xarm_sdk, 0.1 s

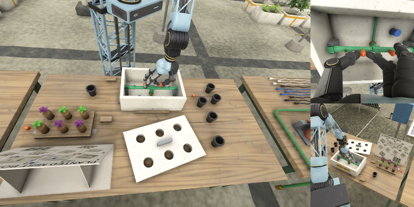R 571 -247 114, -7 -4 -100, -72 -69 8, 15, tips 0 -17 174, 30 95 177, 0 21 177, -30 94 177. Camera 859 -771 716, -30 51 -81, 77 63 12
arm.set_servo_cartesian([571.3, -247.0, 114.2, 175.5, 0.9, -46.0])
arm.set_gripper_position(82)
arm.move_thumb(0.0, -17.0, 173.9)
arm.move_index(30.3, 94.6, 176.6)
arm.move_middle(0.0, 21.0, 177.3)
arm.move_ring(-30.3, 94.3, 176.5)

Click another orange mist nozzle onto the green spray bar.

arm.set_servo_cartesian([570.3, -248.9, 129.1, 175.5, 0.9, -46.0])
arm.set_gripper_position(94)
arm.move_thumb(0.0, -19.0, 173.9)
arm.move_index(30.3, 94.2, 176.7)
arm.move_middle(0.0, 21.4, 177.4)
arm.move_ring(-30.3, 94.9, 176.2)
